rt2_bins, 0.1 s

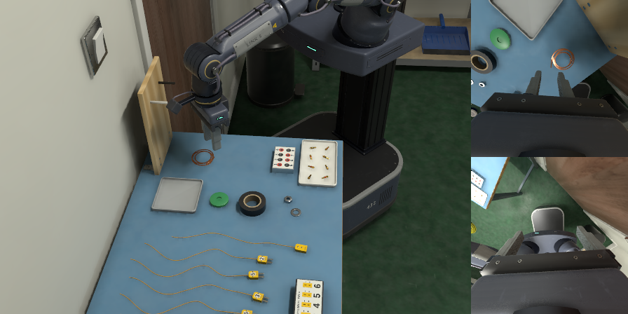R 374 -49 1226, 0 0 -100, 0 -100 0, 110. L 676 248 877, 0 0 -100, -12 -99 0, 33. Camera 1201 1126 1759, -41 -61 -68, -80 60 -5

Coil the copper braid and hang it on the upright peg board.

0 128 128 128 128 128 128 0 128 128 128 128 128 128 186
